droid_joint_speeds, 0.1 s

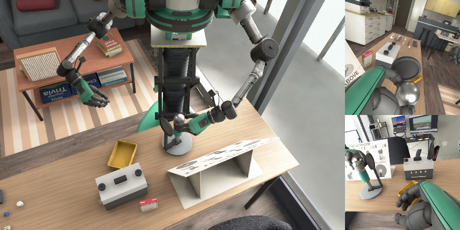R joints -23 38 31 102 97 -75 -15, 338 -355 194, -12 71 -70, 98 17 1, 11, tips 15 34 125, 24 59 125, 6 60 126, -10 40 66, -21 39 59. L joints 58 35 -78 76 126 -44 -15, 471 -15 194, -49 -60 -63, -76 64 -2, 39, tips 19 -19 125, 22 -73 126, 9 -73 125, -10 -43 56, -22 -42 51. Torso joints 365. Base. Camera 1107 -125 1109, -59 7 -80, 5 100 4

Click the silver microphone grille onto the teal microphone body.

[0.00, 0.00, -0.01, 0.01, -0.01, 0.01, 0.01, 0.89, 0.000, 0.000, 0.000, 0.000, 0.000, 0.000, 0.000, 0.000, 0.000, 0.000, 0.000, 0.000, 0.000, 0.000, 0.000, 0.00, 0.00, 0.01, -0.01, 0.01, -0.01, -0.01, 0.73, -0.011, 0.270, 0.070, 0.017, -0.131, 0.030, 0.030, -0.120, 0.041, 0.000, 0.000, 0.000, 0.000, 0.000, 0.000, 0.000, 0.000, 0.000, 0.00]
